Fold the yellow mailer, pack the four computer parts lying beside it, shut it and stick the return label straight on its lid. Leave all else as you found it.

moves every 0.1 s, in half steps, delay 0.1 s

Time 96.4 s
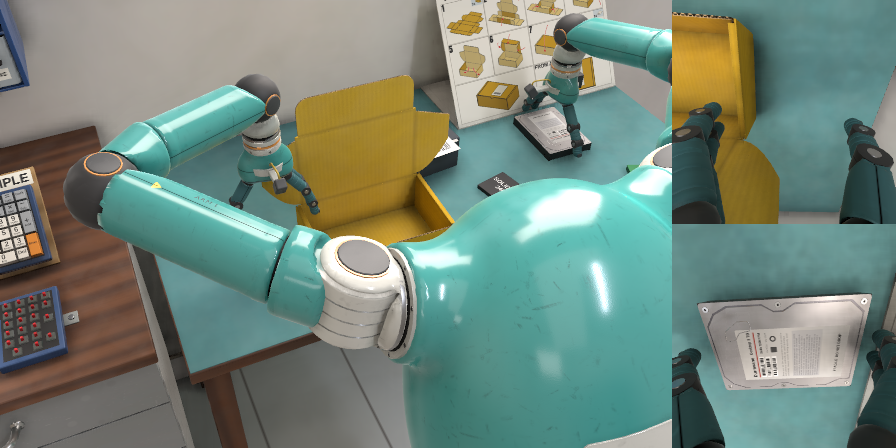C544 R607736564500600500466500594126t500406633i512593635m488592635e640661499 L463708472500600500407500464126t500575645i512427646m488426647e424640408

R500500500t500507505i500497502m500496503
Rt500514510i500489508m500488509
Rt500514509m500488508
Rt500507504i500487508m500487508
Rt500502501i500493504m500497502
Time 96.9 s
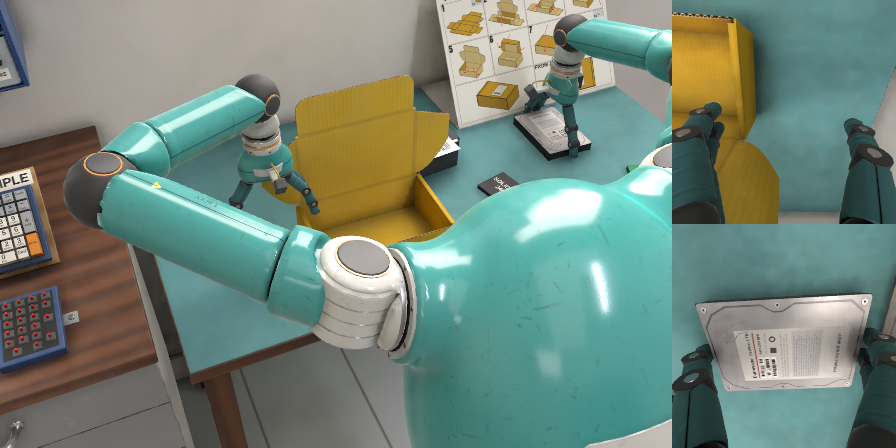C544 R607736565500600500466500594126t500418642i512584641m488583641e640661499 L463708472500600500407500463126t500575645i512427646m488426647e424640408

Rt500503501i500496501m500497501
Rt500513505i500492503m500491503
Rt500521508i500485506m500484506
Rt500523508i500482507m500482507
Rm500482507
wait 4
R500472500
R497444500498498501500
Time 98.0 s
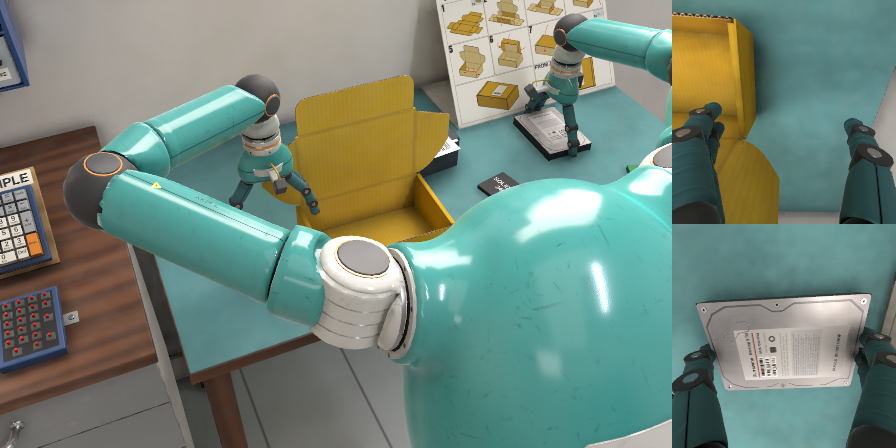C544 R607736564500600500466500594126t500421643i512581642m488581642e639661499 L463708472500600500407500463126t500575645i512427646m488426647e424640408

R484422492501492502500
R468420475500482500500e511456494
R449426456500472500500e511458494
R436442441500464500500e513464490
R432452429500460500500
